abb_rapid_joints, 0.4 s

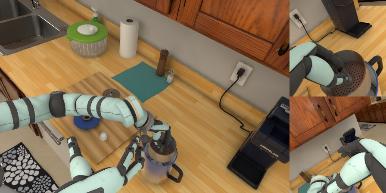R joints 106 79 -36 139 -132 96 -57, 344 -84 521, 44 84 -31, 88 -47 -3, 81, tips 13 -10 103, 18 89 104, 3 90 105. L joints 69 27 -39 87 70 -98 94, 589 10 194, 4 -32 -95, -100 -3 -3, 10, tips 12 -28 105, 18 -52 105, 3 -49 106. Torso joints 314. Base. Camera 276 -252 813, 43 55 -71, 85 -52 11
T_ROB_R: MoveAbsJ [105.6,78.8,-35.6,138.8,-132.1,95.7,-56.7], vmax, fine, tool0;
T_ROB_R: g_MoveTo 80.6;
T_ROB_R: Set_thumb [12.6,-10.3,103.3];
T_ROB_R: Set_index [17.8,89.0,104.3];
T_ROB_R: Set_middle [3.4,89.6,105.3];
T_ROB_L: MoveAbsJ [69.0,26.7,-39.3,87.4,70.0,-97.8,94.4], vmax, fine, tool0;
T_ROB_L: g_MoveTo 10.1;
T_ROB_L: Set_thumb [11.9,-27.9,104.5];
T_ROB_L: Set_index [17.6,-51.9,105.2];
T_ROB_L: Set_middle [2.9,-49.4,105.8];
Set_torso [313.5];
Set_base [0.0,0.0,0.0];

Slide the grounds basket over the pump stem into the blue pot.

T_ROB_L: MoveAbsJ [65.5,26.0,-40.8,87.3,65.7,-93.6,92.8], vmax, fine, tool0;
T_ROB_L: g_MoveTo 0.0;
T_ROB_L: Set_thumb [13.9,-31.9,103.5];
T_ROB_L: Set_index [17.9,-48.9,104.5];
T_ROB_L: Set_middle [3.1,-47.8,105.2];
Set_base [0.0,-0.1,0.0];
